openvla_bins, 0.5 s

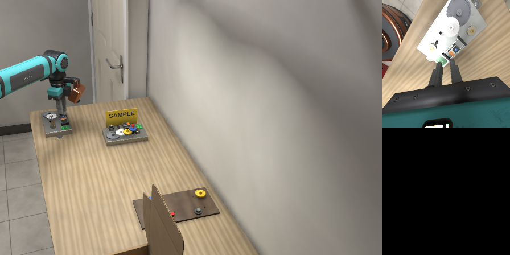R -556 -76 1713, -5 85 52, 20 -50 84, 19. Base. Camera 988, 8 -84 -53

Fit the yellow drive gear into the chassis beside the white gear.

207 160 87 125 135 114 60 128 128 128
